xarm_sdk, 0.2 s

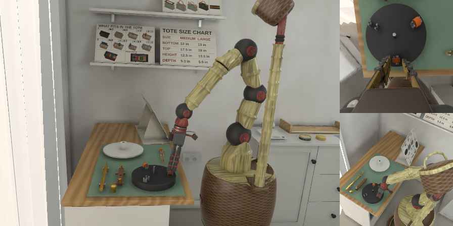R 378 71 91, 16 4 -99, 2 -100 -4, 37. Camera 538 1411 714, -10 -96 -26, -99 9 5
arm.set_servo_cartesian([378.3, 70.7, 91.4, -177.8, -9.5, 0.7])
arm.set_gripper_position(237)

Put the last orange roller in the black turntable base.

arm.set_servo_cartesian([374.4, 62.7, 117.2, -177.7, -9.7, -1.1])
